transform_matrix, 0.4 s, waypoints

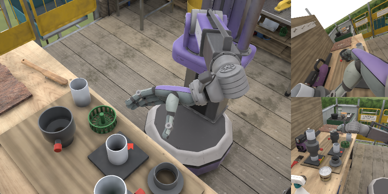R 749 217 1218, 90 -9 -42, -16 -98 -12, 93, tips 15 -25 115, 21 118 110, 4 119 114, -13 120 111, -29 115 88. Base. Camera 1076 483 1779, -51 -42 -75, -63 77 0
matrix: 0.403 -0.162 0.901 0.749 -0.181 -0.979 -0.095 0.217 0.897 -0.125 -0.424 1.218; gripper: 0.093; thumb: 0.015 -0.025 0.115; index: 0.021 0.118 0.110; middle: 0.004 0.119 0.114; ring: -0.013 0.120 0.111; little: -0.029 0.115 0.088
base: 0.000 0.000 0.000

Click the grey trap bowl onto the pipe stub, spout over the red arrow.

matrix: 0.012 0.107 0.994 0.760 -0.009 -0.994 0.107 0.180 1.000 -0.011 -0.011 1.217; middle: 0.004 0.120 0.114; ring: -0.013 0.119 0.111; little: -0.029 0.116 0.088
